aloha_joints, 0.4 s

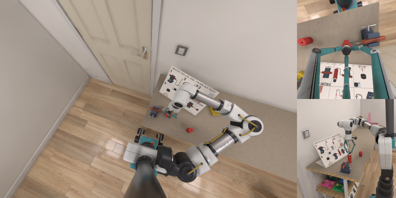R joints 114 46 -90 124 -74 93 -145, 378 -107 154, 0 0 -100, 73 68 0, 33, tips 0 -23 199, 20 12 199, -20 11 199. Torso joints 247. Base. Camera 148 8 945, 35 10 -93, 26 -97 0
[1.995, 0.809, -1.574, 2.164, -1.291, 1.630, -2.528, 0.19, 0.000, -0.023, 0.199, 0.020, 0.012, 0.199, -0.020, 0.011, 0.199, 0.247, 0.000, 0.000, 0.000]

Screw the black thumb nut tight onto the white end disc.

[1.965, 0.803, -1.538, 2.165, -1.303, 1.658, -2.830, 0.19, 0.000, -0.023, 0.199, 0.020, 0.012, 0.199, -0.020, 0.011, 0.199, 0.247, 0.000, 0.000, 0.000]
